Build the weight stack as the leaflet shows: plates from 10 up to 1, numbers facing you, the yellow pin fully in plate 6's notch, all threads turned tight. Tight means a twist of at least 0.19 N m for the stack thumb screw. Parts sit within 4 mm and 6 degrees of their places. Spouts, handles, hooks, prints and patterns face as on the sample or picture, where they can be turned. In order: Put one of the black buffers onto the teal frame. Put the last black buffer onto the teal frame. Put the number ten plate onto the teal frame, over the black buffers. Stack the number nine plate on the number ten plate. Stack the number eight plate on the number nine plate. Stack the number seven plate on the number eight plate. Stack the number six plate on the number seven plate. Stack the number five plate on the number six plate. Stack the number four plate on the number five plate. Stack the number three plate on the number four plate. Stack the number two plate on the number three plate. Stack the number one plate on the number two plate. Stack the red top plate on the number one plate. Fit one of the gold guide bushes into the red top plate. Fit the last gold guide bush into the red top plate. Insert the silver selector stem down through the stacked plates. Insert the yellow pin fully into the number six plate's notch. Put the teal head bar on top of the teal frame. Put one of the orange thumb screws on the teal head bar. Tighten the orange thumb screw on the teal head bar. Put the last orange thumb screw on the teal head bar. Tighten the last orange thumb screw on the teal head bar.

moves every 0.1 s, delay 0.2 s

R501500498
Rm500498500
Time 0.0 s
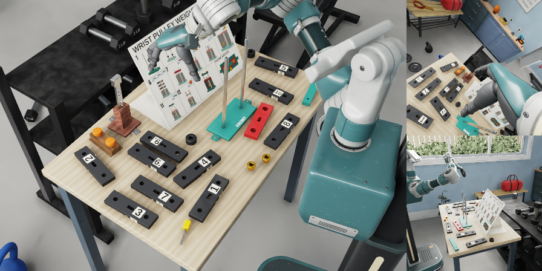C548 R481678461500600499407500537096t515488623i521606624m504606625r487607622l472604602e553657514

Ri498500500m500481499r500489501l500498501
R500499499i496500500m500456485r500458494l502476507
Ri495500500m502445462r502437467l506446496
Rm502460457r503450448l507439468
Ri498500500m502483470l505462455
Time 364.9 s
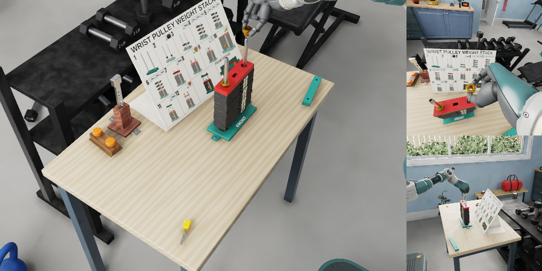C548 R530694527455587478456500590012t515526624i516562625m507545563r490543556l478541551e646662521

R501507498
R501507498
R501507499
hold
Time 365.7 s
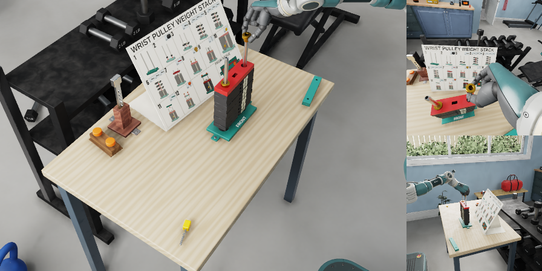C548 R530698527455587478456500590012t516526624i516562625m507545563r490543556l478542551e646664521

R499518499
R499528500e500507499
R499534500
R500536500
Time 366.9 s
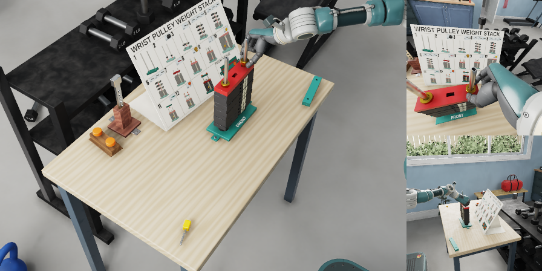C548 R530722527455586478456500590013t516525624i516561625m507545563r490543556l478542551e646672520

Rt501519495i502486496
Rt500514496i501490497
R500500500t500505499i500496499
R500499500t500499500i500501500
R500498499t500499500
Rt500499500i500502500
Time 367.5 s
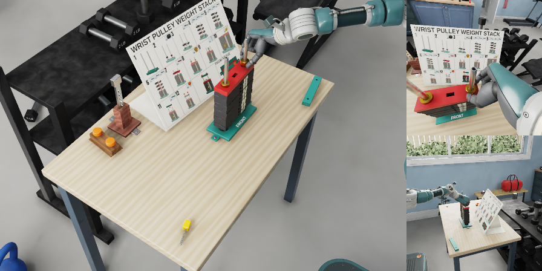C548 R530722527455586478456500590014t516524624i515561625m507545563r490543556l478542551e646672520

R501494497t500499500i500503500
R501490495t500498500i500503500
R501486495
R501486497t500501500i500504500m500499504r500498504l501498502
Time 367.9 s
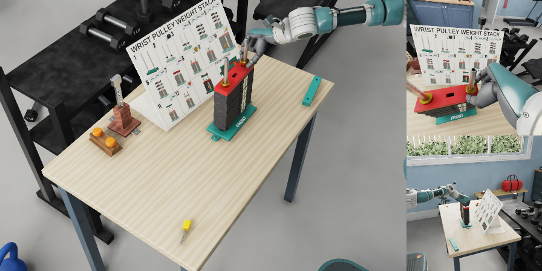C548 R530720527455586478456500590017t516522624i515564625m507545563r490543556l478542551e647672520

R500490498t500502500m500499506l501498503
R500497498i500503500m500499507r500499503l501497504
Rt500502500m499500506r500499505l500499505
Rt499501500m499500505
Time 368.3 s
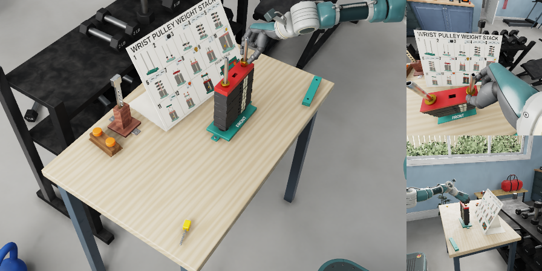C548 R530716526455586478457500590019t516522624i515568625m507543567r490541559l479540553e647671520

Ri499501500m500500502r500499505l500500503
Rm500500502r500500502
Rr500500502l500500502
hold
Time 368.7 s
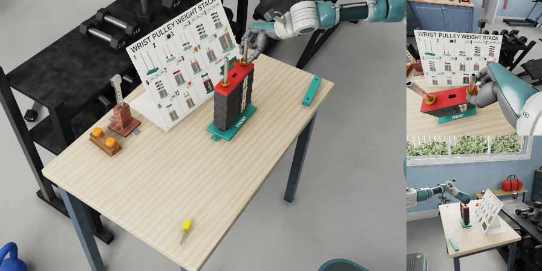C548 R530716526455586478456500590018t515523624i515570625m506543572r490540565l478539558e647671520

hold
Rt500505500i500495500m500501501l501500500
Ri501490500
Rt500505500i500493500
Rt500505500i500495500
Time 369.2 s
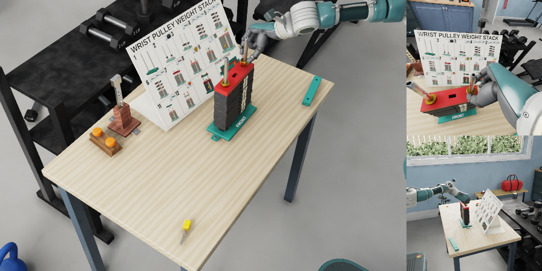C548 R530716526455586478456500590013t515527624i515566625m506544574r490540566l479539559e647671520

Rt500504500i500497500
Rt500504500
Rt501504499i501495499
Rt500502500i500499500
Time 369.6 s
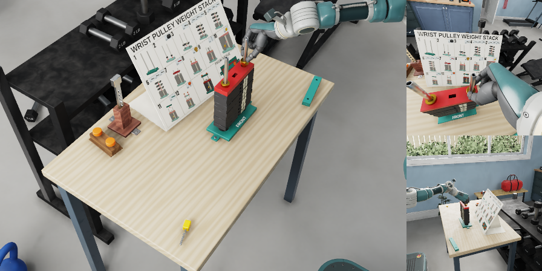C548 R530716526455586478456500590005t515532625i516560625m506544574r490540566l479539559e647671520

Ri500501500
R500499498
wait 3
R500500499t500502499
R500502499e501496501
R500503498e501497501
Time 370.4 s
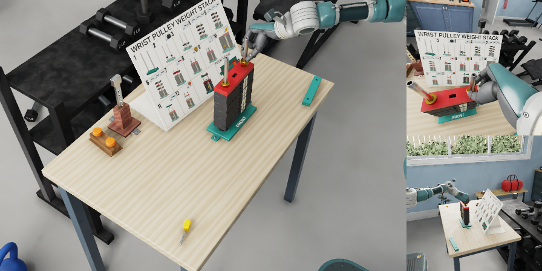C548 R530716526455586478456500590004t515533625i516560625m506544574r490540566l479539559e647671520

R500504499
R501506499
R501507499t500501500
R501508499
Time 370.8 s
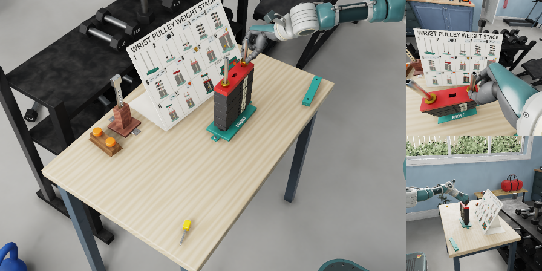C548 R530718526455586478456500590003t515534624i516560625m506544574r490540566l479539559e646670520

R500510499t500506498i501494498m500500499r500500499l500500499
R500511498t500511497i501489497m500500497r500500497l500500497
R500511498t500515495i502487495
Rt500516495i502486495m500500497r500500497l501500497
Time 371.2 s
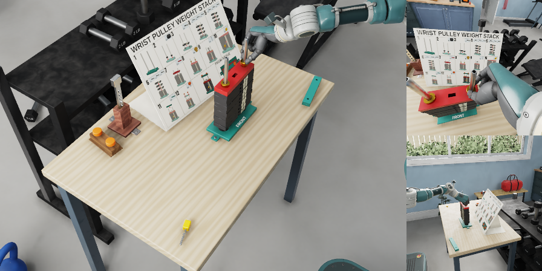C548 R530719526454586478456499590003t517534624i516559625m506544573r490540565l479539558e646671520

Rt500515495i502487495m500500497r500500497l501501498
Rt500514496i502488496m500500497l501501498
R501510498499500498500t500513496i502489496m500500497r500500497l500500498
Rm500500497l500500498
Rt499512497i501490497m500500497r500500497l500500498
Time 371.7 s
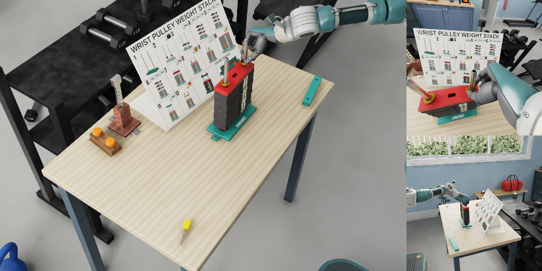C548 R530719526454586478456500590002t517534624i517558625m506544569r491540560l479540554e646671520

R500511498t498511497i500491497m500500497l500501498
R500513498m500500497r499501498
R500515498t498509497i500493497m500500497
R501517498t499508498i501494498m500501498r500501499l500501499
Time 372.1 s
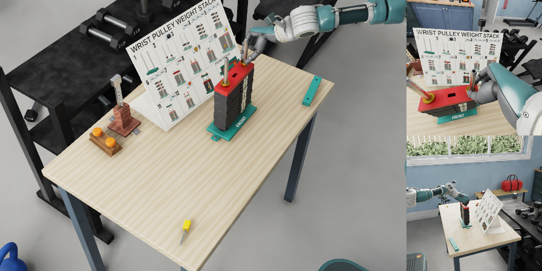C548 R530719526454586478456500590003t517534624i516558625m506544565r491540558l479541552e646671520

R501518498t499507498i501495499r500502499
Rt498511497i501492498
R500516497t498514495i501488496
Rt498513496i501489496
